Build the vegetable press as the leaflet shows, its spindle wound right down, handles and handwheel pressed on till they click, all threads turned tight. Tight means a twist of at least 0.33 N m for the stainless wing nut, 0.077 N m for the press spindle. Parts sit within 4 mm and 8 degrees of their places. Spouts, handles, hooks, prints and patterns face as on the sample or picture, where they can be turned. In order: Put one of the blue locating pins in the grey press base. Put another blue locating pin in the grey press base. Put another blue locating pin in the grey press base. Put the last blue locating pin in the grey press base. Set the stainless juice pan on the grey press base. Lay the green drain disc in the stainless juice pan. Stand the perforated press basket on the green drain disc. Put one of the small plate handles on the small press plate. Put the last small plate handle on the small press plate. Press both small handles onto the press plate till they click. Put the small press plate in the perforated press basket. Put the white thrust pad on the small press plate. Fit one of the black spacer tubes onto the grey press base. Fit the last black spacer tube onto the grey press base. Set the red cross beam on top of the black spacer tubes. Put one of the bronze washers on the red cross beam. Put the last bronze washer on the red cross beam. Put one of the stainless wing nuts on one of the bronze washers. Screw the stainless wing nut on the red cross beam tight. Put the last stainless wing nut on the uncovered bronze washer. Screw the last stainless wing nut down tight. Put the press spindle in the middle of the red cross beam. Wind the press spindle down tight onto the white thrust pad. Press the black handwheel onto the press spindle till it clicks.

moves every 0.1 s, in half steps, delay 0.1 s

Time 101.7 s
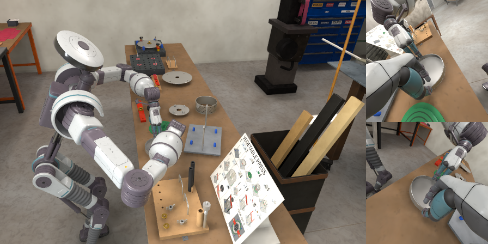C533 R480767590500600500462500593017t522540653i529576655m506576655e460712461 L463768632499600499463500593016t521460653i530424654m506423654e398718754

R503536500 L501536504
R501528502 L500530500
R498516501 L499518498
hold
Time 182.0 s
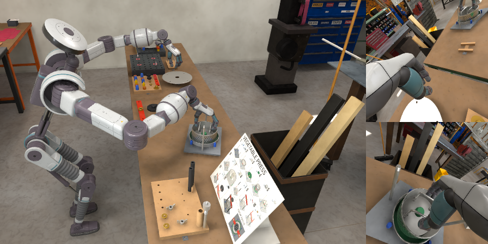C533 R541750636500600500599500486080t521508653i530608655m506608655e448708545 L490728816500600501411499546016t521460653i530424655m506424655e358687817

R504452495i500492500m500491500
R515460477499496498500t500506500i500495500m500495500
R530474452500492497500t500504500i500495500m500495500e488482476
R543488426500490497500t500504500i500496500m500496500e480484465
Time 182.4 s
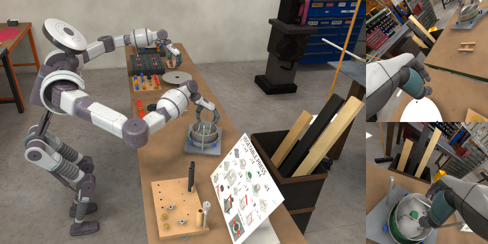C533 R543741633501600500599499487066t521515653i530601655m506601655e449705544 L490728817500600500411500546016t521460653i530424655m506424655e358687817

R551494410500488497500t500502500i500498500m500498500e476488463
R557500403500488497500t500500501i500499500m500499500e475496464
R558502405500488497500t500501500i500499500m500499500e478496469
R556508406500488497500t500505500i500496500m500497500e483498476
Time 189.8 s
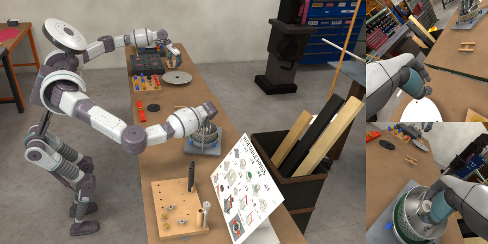C533 R540757636502600507514492599039t521526653i530586654m506586655e446715544 L490728816500600501411499546016t521460653i530424655m506424655e358687817

R500522500i500494499
R500518500
R501510502
Rt501513498i500493499
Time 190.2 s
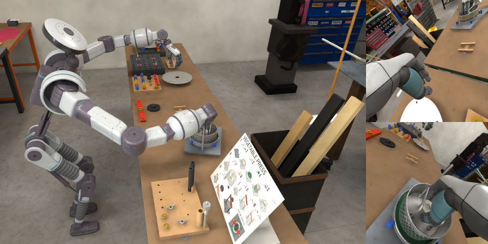C533 R540761636502600507514492599039t521527653i530586654m506586655e446717544 L490728816500600501411499546016t521460653i530424655m506424655e358687817

Rt501514498i500492499m500495499
Rt501516497i500491498m500495498
R500508500t501512498i500494499m500496499
R500504500t500504500i500498500m500499500
R500500500t500499500i500501500m500501500
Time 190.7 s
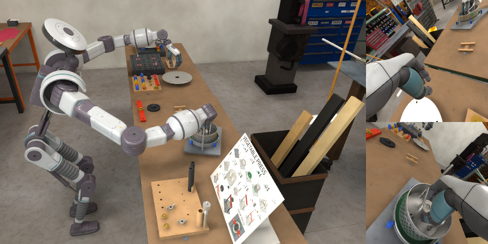C533 R540761636503600507514492599039t521526653i530586654m506586654e446717544 L490728816500600501411499546016t521460653i530424655m506424655e358687817

Ri500501500m500501500
Ri500501500m500501500
Rt500499500i500501500m500502500
Rt500497500i500504500m500504500
Rt500494500i500508500m500508500
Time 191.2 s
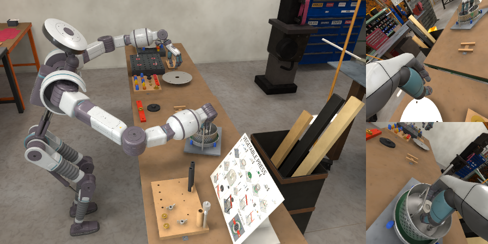C533 R540761636502600507514492599044t521524653i530588655m506588655e446717544 L490728816500600501411499546016t521460653i530424655m506424655e358687817

Rt500495500i500506500
Rt500499500m500504500
R500496500
R500484500
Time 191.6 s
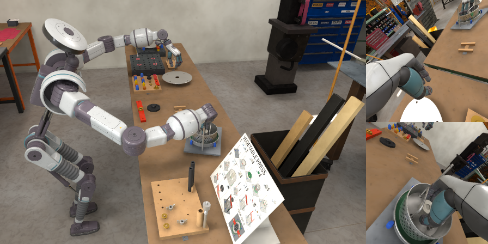C533 R540761636502600507514492599055t521520653i530594655m506595655e446717544 L490728817500600501411499546016t521460653i530424655m506424655e358687817

R500470500
R500452500
R500442500e506472498
R500446500
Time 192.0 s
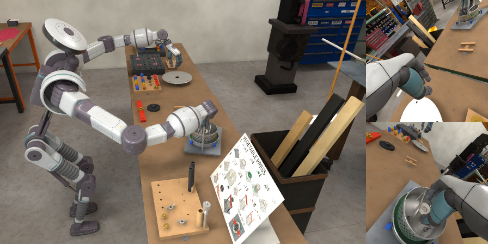C533 R540754636502600507514492599054t521521653i530594655m506595655e446715544 L490728816500600501411499546016t521460653i530424655m506424655e358687817

R500462500
R500484500
hold
hold
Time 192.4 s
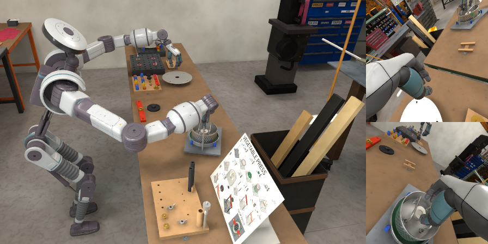C533 R540747636502600507514492599054t521521653i530594655m506595655e447711544 L490728816500600501411499546016t521460653i530424655m506424655e358687817

hold
hold
Re501480494
Re502462489
R502498499e501454487
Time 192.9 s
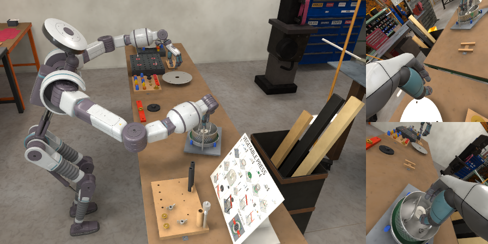C533 R540747636502600507514493599054t521521653i530594655m506595655e447710544 L490728816500600501411499546016t521460653i530424655m506424655e358687817

Re499456488
Re501454492
R500498500e500458493
Re502458496
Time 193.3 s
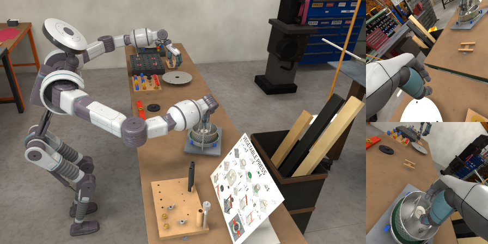C533 R540747636502600507514493599054t521521653i530594655m506595655e448701542 L490728817500600501411499546016t521460653i530424655m506424655e358687817

Re503456498
Re500458497
Re503458500
Re500458500
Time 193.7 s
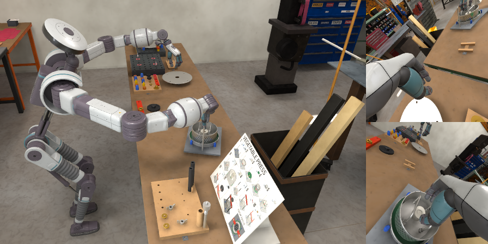C533 R540747636502600507514493599054t521521653i530594655m506595655e448692541 L490728816500600501411499546016t521460653i530424655m506424655e358687817

hold
hold
hold
R502500499
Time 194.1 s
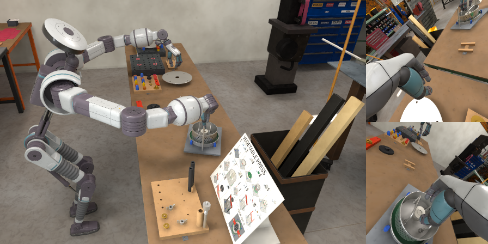C533 R540747636502600507514493599054t521521653i530594655m506595655e448686541 L490728817500600501411499546016t521460653i530424655m506424655e358687817

hold
hold
R491486491500502500500t500505500i500496500m500496500e491488487
R481472479500506500500t500506500i500495500m500495500e478480469
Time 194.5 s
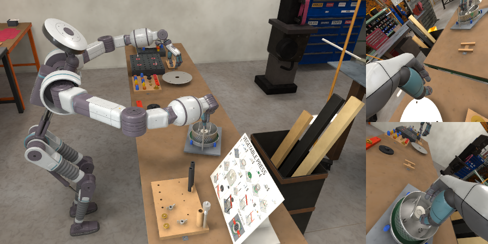C533 R540747636502600507514493599054t521521653i530594655m506595655e448686541 L490728816500600501411499546016t521460653i530424655m506424655e358687817

R462464456499514498500t500506500i500495500m500495500e454474439
R440470437498522501500t500505500i500495500m500494500
R430474422498526501500t500504500i500495500m500495500
R427482414498528501500t500501500i500499500m500499500
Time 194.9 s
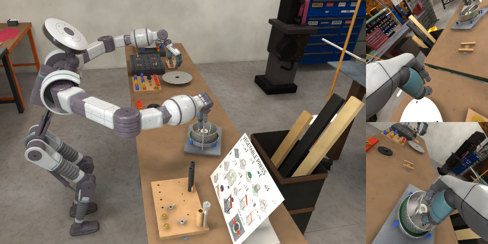C533 R533741628503600506523493597041t521527653i530589655m506589655e440682530 L490728817500600500411500546016t521460653i530424655m506424655e358687817

R437484407498530501500t500505499i499496499m500498499
R448484402500530503500t500502500i500499500m500499500e412496425
R460484398500530503500t500504499i500496499m500497499
R471484393500532503500t500499500i500501500m500499500
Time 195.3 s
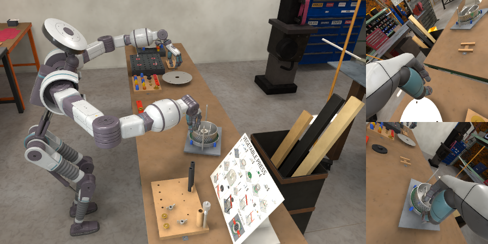C533 R520737608504600504544494590034t522531653i530585654m506586654e421681511 L490728816500600500411500546016t521460653i530424655m506424655e358687817

R479486390498532504500i500501500
R487484389497532502500
R493482390497532502500m500501500
R497484389498530501500
